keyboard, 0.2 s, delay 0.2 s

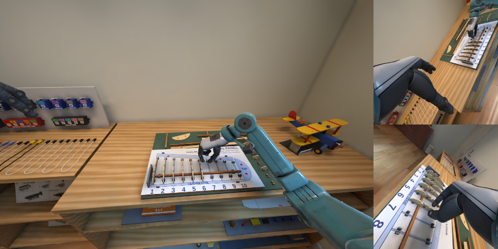R 84 405 371, -7 100 2, -99 -7 11, 4, tips 15 33 124, 16 61 125, 6 43 74. L -368 120 194, 0 100 0, -37 0 -93, 96, tips 15 12 123, 21 -106 124, 4 -106 125. Base. Head -19 32. Camera 488, 0 52 85, 100 0 0

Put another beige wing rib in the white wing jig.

R> d38 r1 w15 e11 l1
